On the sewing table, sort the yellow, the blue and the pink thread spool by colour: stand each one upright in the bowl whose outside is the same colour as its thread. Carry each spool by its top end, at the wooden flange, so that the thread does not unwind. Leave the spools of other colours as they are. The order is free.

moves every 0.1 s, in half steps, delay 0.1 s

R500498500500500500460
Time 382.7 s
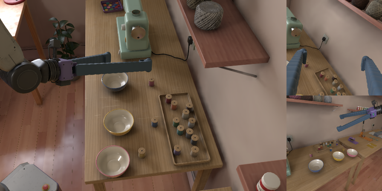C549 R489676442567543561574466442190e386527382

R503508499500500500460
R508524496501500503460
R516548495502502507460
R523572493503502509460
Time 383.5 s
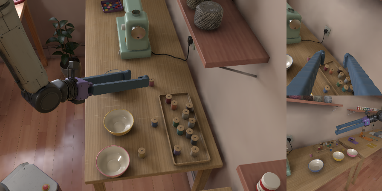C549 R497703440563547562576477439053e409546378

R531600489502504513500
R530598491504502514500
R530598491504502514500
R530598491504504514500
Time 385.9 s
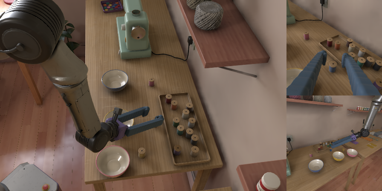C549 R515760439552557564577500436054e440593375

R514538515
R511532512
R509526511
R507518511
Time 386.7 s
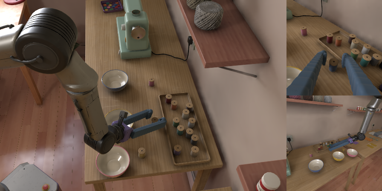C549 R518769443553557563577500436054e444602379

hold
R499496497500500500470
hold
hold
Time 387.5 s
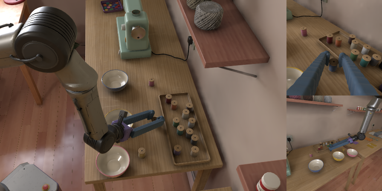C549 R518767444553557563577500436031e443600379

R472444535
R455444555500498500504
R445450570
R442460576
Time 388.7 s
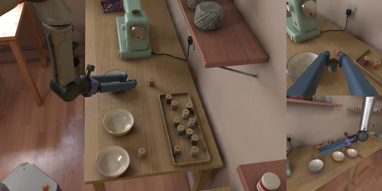C549 R482748490553557563577500436031e429579425

R436498580
R443504572
R451510560
R462514544
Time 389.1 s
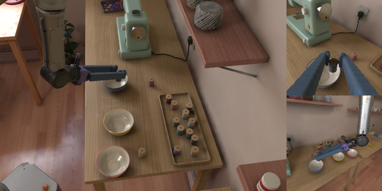C549 R469749506553557563577500436031e423581444

R473514531502498501500
R484508516
R494502506
R498498499
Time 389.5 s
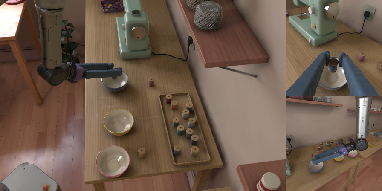C549 R466752511552556564577500437031e422584450

hold
hold
R501516498
R502536501
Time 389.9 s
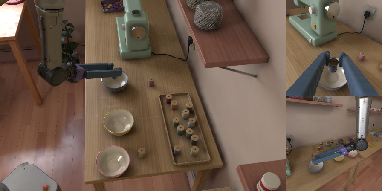C549 R466754511552557564578500437031e422586450

R504548501
R503548499
R501540498
R499532497
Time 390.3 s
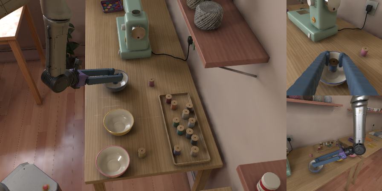C549 R467764511552556564578501437031e427597452

R498522499
R498512499498502499500
R500504500
hold
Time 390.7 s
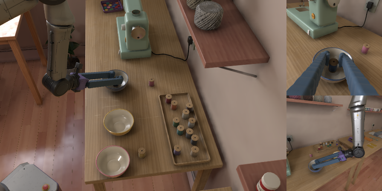C549 R467768511553556563577500436031e427601454

hold
R500498500500500500500
hold
hold
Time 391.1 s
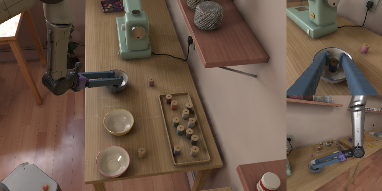C549 R467768511553557563577500436031e427600454

hold
hold
hold
hold
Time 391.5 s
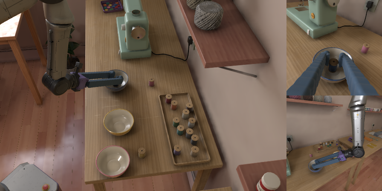C549 R467768511553557563577500436031e427600454

hold
R498496499500500500514
hold
R500496500
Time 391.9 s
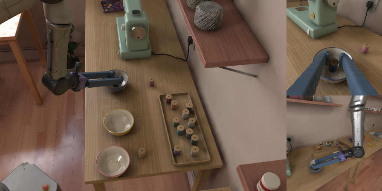C549 R466768511553557563577500436045e427600454

hold
R501494498
R501482498
R503466497
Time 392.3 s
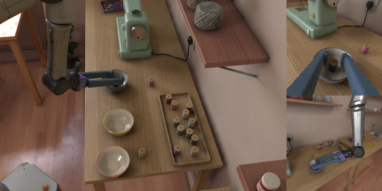C549 R467766511553557563577500436045e427599453

R516448495
R533440494
R562448491500502500500
R582462489500504500500
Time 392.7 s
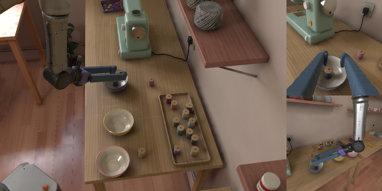C549 R475756510553557563577500436045e424587447

R594480489499506502500
R599492488499506502500
R597502488500506500500
R590508488498506499500
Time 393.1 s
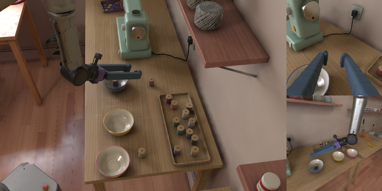C549 R496754508555557561574501433045e427585439

R578510492498506499500
R560510497
R542512499501504498500
R529510501
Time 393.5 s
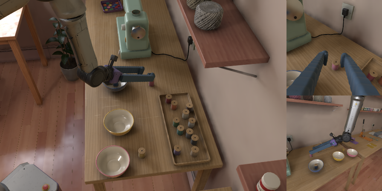C549 R510757507556558560573501431045e430590437

hold
hold
R498494499
R500496500
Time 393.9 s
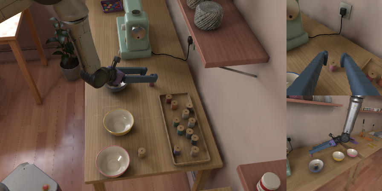C549 R512758507557557559572500431045e431591437

R502500501
R506510506
R513522511
R517532514
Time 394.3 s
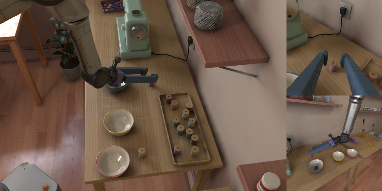C549 R514761509557557559572500431045e432594438

R514532515
R511526512
R510522509
R506514506
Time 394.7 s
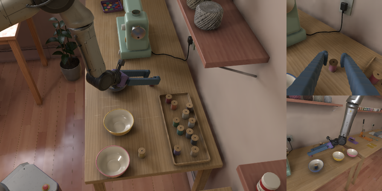C549 R517768512557557559572500431045e434601440

R503508505
hold
hold
hold
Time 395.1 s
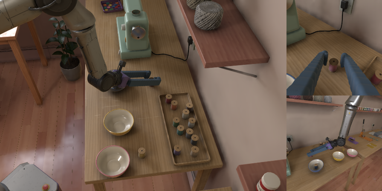C549 R517770512557557559572500431045e434603441

R501496498
R501496498500500500478
hold
hold
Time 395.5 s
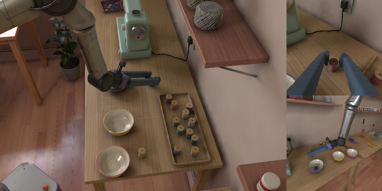C549 R517770512557557559572500431031e434603441

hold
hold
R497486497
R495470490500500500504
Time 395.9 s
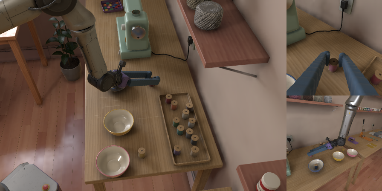C549 R517769512557557559572500431031e434602441

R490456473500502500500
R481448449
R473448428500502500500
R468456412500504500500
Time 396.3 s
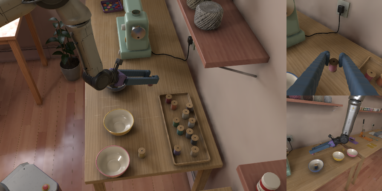C549 R513759502558557558571500429032e432592434

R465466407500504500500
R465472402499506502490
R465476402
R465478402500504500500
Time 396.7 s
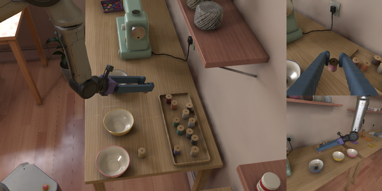C549 R506753481560558555568500427033e433584421

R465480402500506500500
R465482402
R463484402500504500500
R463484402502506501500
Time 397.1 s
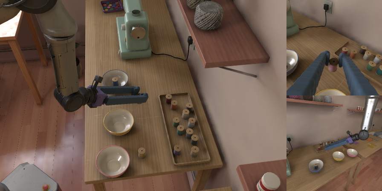C549 R498749460562557553565500424031e434580404

R464486404500506500504
R465488402499504502500
R465488400499504502500
R463490400500504500500
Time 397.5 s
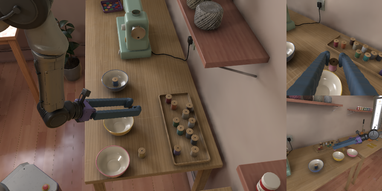C549 R490747438564557551562500421031e434578385

R463492402500506500500
R465494402
R465494402500504500500
R463496402500504500500
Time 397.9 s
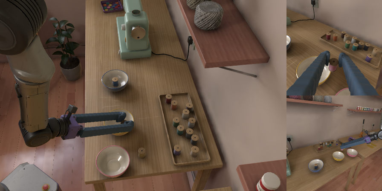C549 R482746416566557548559500419031e431579362

R464502404499504502500
R466508405499504502500
R469514414500504500500
R475520429
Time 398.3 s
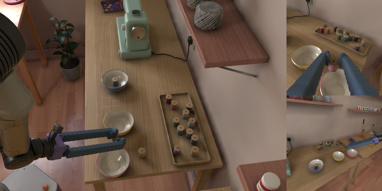C549 R474748396568557546556500417031e425582338

R481522449
R486518466
R492510480
R498502493497502501500
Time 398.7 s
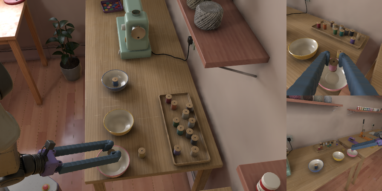C549 R471752388568557546556500417031e422587327

hold
R499498502499500502500
hold
hold
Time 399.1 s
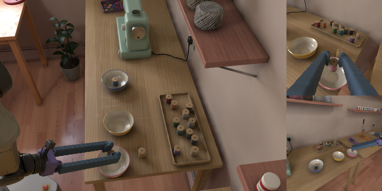C549 R471752388568558546556500417031e422586328

R500510500
R502528501
R503544499
R501550498
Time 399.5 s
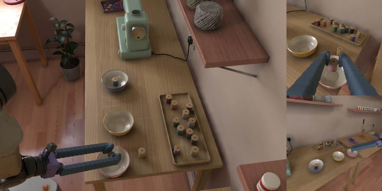C549 R471758388568558546556500417031e425592326

R501544498
R500536500
R500528500
R500518500
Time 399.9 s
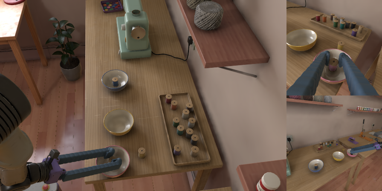C549 R471767387568557546556500417031e428602324

R500508500
R498502499
hold
hold
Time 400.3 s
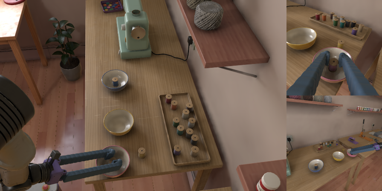C549 R472768387568558546556500417031e428603325

R500498500
hold
hold
hold
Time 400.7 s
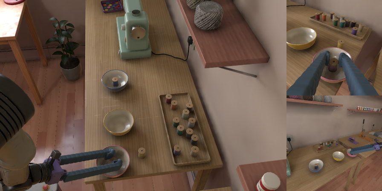C549 R472768387568558546556500417031e428603325

R498498499500500500515
hold
hold
hold
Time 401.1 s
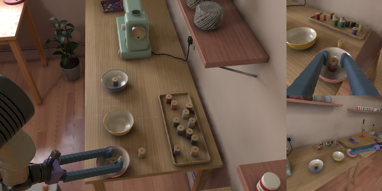C549 R471768387568558545556500417046e428603325

R500496500
R500482500
R502464501
R515448507
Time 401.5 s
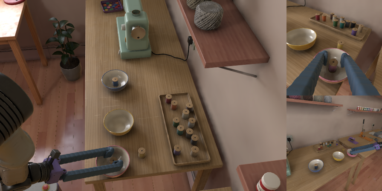C549 R472764387568558545556500417046e427599326

R534440513
R558452521500502500500
R579474528499504502500
R586496528
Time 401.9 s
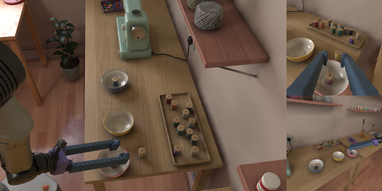C549 R484755392568559545555500416046e428586339

R573508526497504501500
R553514517
R535512514
R517508506
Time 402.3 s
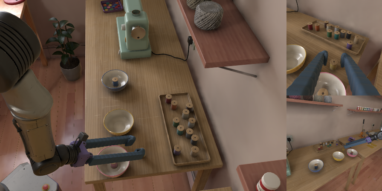C549 R496758396567560543554500416046e432586349

R506500502
hold
hold
R507510504
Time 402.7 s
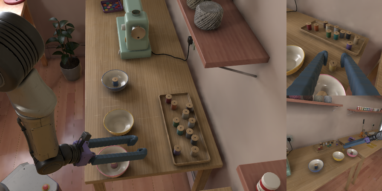C549 R497758397568559543554500416046e432587350

R514524509
R518532510
R518532510
R516526509
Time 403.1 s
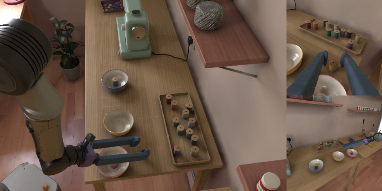C549 R501765399568559543554500416046e436593352

R512524508
R509516505
R506510502
R502504501
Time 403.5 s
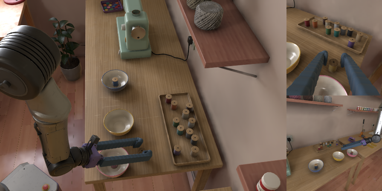C549 R503769400568559543554500416046e438598354

hold
hold
R498498499500500500478
R500498500
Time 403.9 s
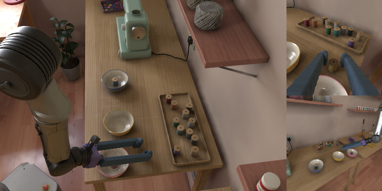C549 R503769401568559543554500416044e438598354

hold
hold
R498494499
R497480501
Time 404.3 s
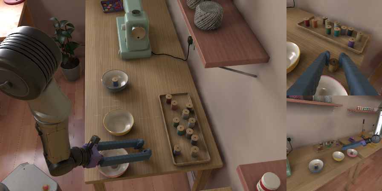C549 R503769401568559543554500416031e438598354

R494462504
R483446520
R473436537500498500500
R460440556500496500500
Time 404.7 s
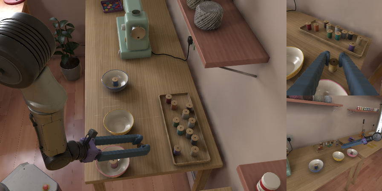C549 R500759405568560543553499416031e435587359

R450450570502494501500
R443462578502494501500
R442472582503494499500
R442484582503494499500
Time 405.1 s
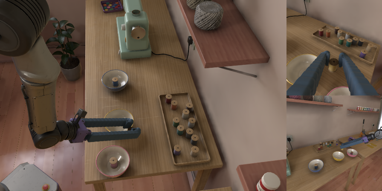C549 R488751421566560545556499417031e434580373

R445492577
R451500566502496501500
R459506556500496500500
R470510541
